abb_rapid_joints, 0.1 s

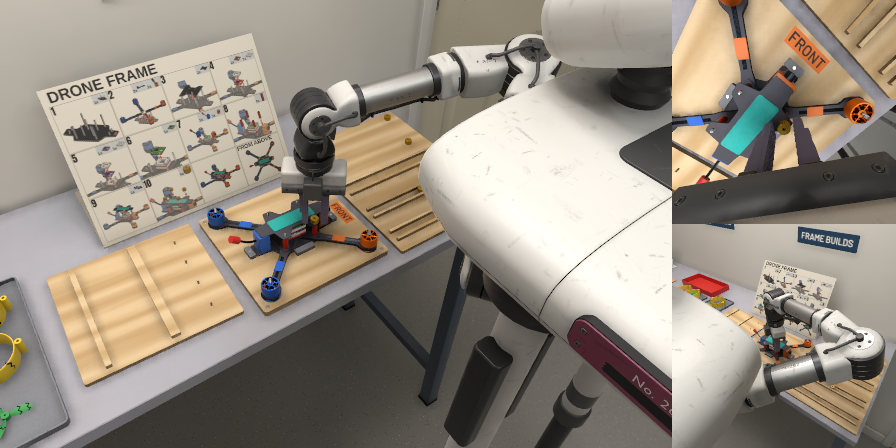R joints 54 107 -86 129 -74 82 111, 596 81 72, 0 0 -100, -59 -81 0, 23. Torso joints 597. Base. Camera -48 486 800, 58 -41 -70, -56 -83 2
MoveAbsJ [53.8,107.0,-86.1,129.2,-74.1,82.2,110.8], vmax, fine, tool0;
g_MoveTo 23.3;
Set_torso [596.8];
Set_base [0.0,0.0,0.0];

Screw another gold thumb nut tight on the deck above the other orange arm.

MoveAbsJ [54.2,107.0,-85.7,129.0,-73.8,82.6,109.7], vmax, fine, tool0;
g_MoveTo 29.3;
